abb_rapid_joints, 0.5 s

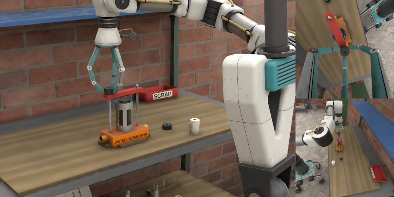R joints 111 27 -89 97 105 -96 -43, 603 -49 208, 0 0 -100, -41 91 0, 40, tips 0 -27 199, 23 13 199, -23 13 199. Torso joints 286. Base. Camera -491 1066 637, 61 -74 -29, -77 -64 -1
MoveAbsJ [111.0,27.0,-88.8,97.2,104.6,-96.4,-43.0], vmax, fine, tool0;
g_MoveTo 40.3;
Set_thumb [0.0,-26.8,199.3];
Set_index [23.4,13.0,199.0];
Set_middle [-22.6,13.0,199.2];
Set_torso [286.1];
Set_base [0.0,0.0,0.0];

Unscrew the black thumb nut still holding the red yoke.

MoveAbsJ [115.3,26.5,-94.9,96.6,108.1,-92.4,31.4], vmax, fine, tool0;
g_MoveTo 40.5;
Set_thumb [0.0,-26.9,199.3];
Set_index [23.6,13.0,198.9];
Set_middle [-22.7,12.9,199.1];
Set_torso [288.1];
Set_base [0.1,-0.1,0.0];
